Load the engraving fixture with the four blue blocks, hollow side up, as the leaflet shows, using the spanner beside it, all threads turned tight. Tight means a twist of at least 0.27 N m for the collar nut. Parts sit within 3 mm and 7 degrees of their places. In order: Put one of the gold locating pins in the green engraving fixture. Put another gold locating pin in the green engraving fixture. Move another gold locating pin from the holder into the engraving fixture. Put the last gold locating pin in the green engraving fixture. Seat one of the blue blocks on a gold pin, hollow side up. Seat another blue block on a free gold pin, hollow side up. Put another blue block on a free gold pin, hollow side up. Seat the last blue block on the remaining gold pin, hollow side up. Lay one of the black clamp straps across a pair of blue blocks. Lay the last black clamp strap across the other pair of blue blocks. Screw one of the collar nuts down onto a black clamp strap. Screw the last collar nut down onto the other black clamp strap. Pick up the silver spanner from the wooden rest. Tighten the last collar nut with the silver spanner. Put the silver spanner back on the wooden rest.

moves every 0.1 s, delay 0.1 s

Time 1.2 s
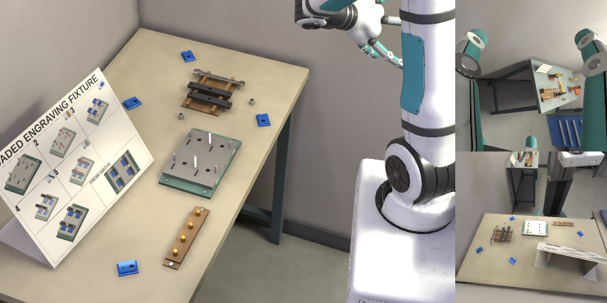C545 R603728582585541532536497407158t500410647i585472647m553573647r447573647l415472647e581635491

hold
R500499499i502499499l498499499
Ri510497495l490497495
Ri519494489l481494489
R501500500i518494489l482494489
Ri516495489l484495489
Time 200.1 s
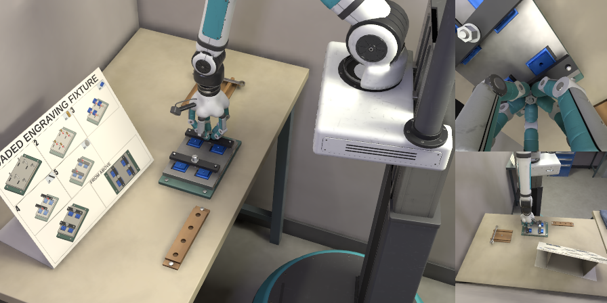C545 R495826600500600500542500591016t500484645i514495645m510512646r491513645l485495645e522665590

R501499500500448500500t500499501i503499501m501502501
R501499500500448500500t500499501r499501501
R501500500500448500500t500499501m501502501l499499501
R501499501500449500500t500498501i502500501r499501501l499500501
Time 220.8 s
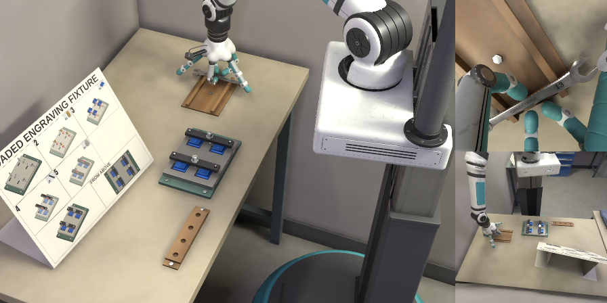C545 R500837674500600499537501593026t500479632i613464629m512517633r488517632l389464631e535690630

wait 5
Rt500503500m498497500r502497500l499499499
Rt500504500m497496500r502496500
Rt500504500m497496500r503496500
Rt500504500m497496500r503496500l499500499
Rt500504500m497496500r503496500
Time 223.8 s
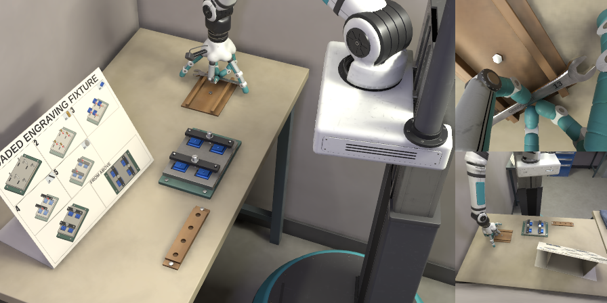C545 R500837674500600499537501593011t500485633i605466635m508511633r493511632l398467638e535690630

hold
hold
R500496499i504499497l492497493
R500492499501499500500
R499486497501496500500
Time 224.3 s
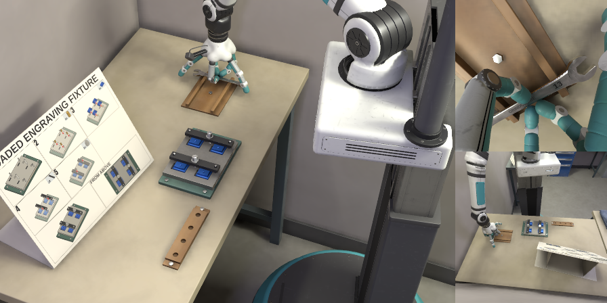C545 R500837674500600499537501593011t500485633i609464632m508511633r493511633l395466635e535690630

R498481491500491500500
R494475480500478500500
R489471469500465500500
R487470463500458500500
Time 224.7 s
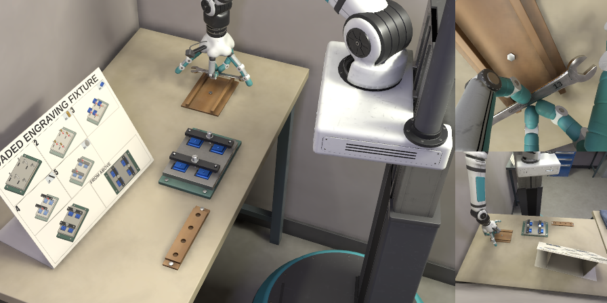C545 R498829671500600500520500598011t500485633i611464630m508511633r493511633l390464630e535682626

R487472463499459500500
R489477469499465500500
R492481476500472500500
R495487484500481500500
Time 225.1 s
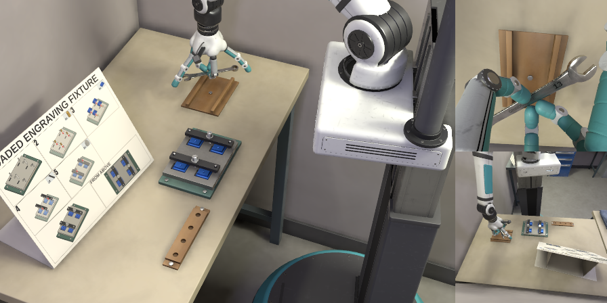C545 R492818656500600500463500593011t500485633i612464630m508511633r493511633l390464630e534671616

R497492490499489500500
R500496496499495500500
R501498499
hold
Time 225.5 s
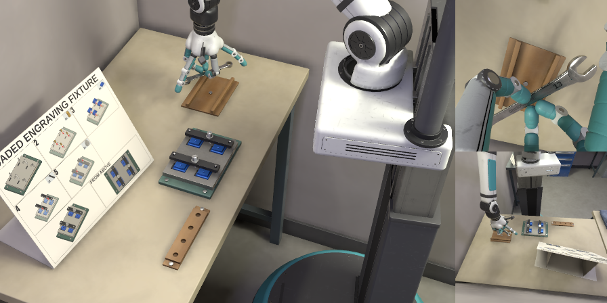C545 R491814651500600500445500583011t500485633i612464630m508511633r493511633l390464630e534668613

hold
hold
B499500500
B491502500
B478505500
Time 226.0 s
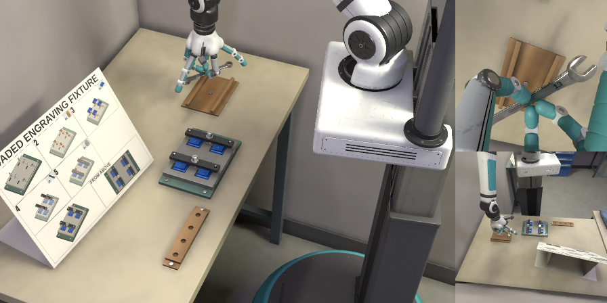C545 R491814651500600500445500583011t500485633i612464630m508511633r493511633l390464630e534668613

B470508500
B473507500
B486504500
hold
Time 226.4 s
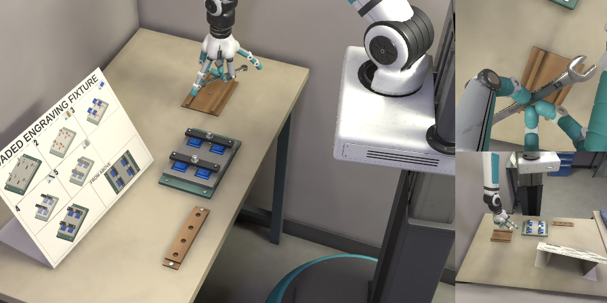C545 R503813646500600500445500583011t500485633i612464630m508511633r493511633l390464630e544667608

hold
hold
hold
hold
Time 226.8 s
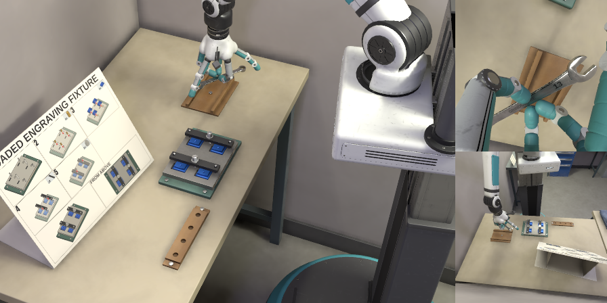C545 R500815646500600500445501583011t500485633i612464630m508511633r493511633l390464630e544668608

hold
hold
hold
R499500496500496500500
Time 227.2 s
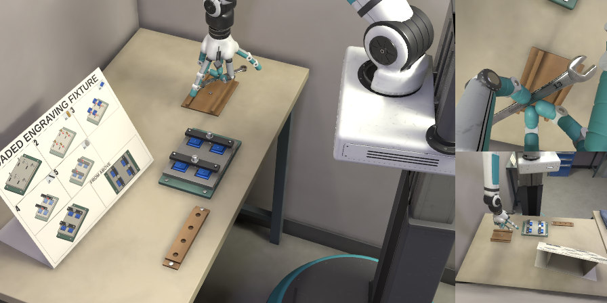C545 R501814646500600500445500583011t500485633i612464630m508511633r493511633l390464630e544668608

R498501491500490500500
R495504483501481500500
R492507476501472500500
R488509469502462500500
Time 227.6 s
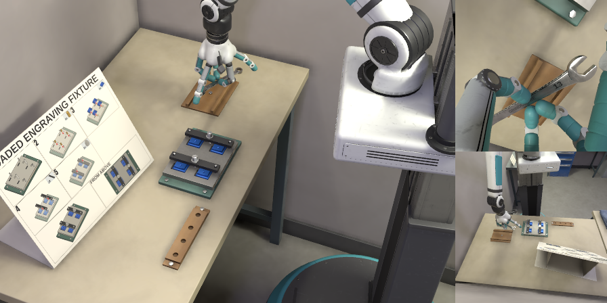C545 R499816641500600500429500570011t500485633i612464630m508511633r493511633l390464630e543668606

R487511464502456500500
R487512464501457499500
R489511469501463499500
R493510481501477500500
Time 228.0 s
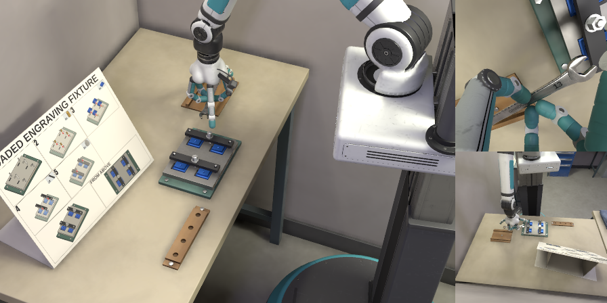C545 R494821628500600503403500522011t500485633i612464630m508511633r493511633l390464630e536669599

R498508492500490500500
R500504498
hold
hold
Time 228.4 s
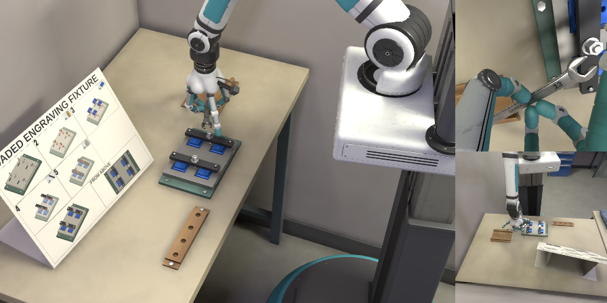C545 R492824623500600503400500500011t500485633i612464630m508511633r493511633l390464630e533672597

R502499500500500500500
hold
R502502500
R503504500
R504506500501500501500
R504505499
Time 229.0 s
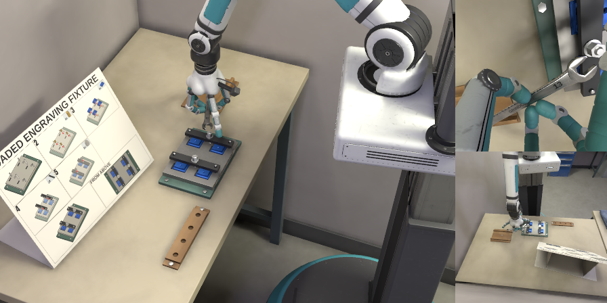C545 R492826623500600503400500500011t500485633i612464630m508511633r493511633l390464630e533672598

R504503498
R502500497
R502499497
R501498497
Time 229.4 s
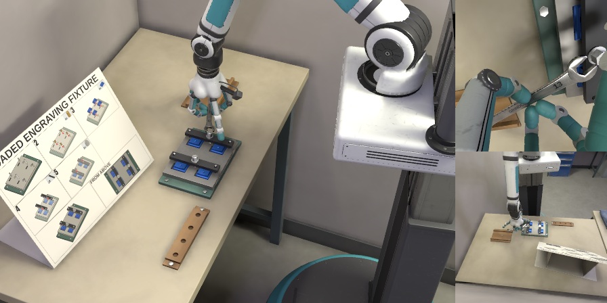C545 R493827622500600504400500500011t500485633i612464630m508511633r493511633l390464630e532673598

R501499496
R501499496
R502499497
R501499499500499500500
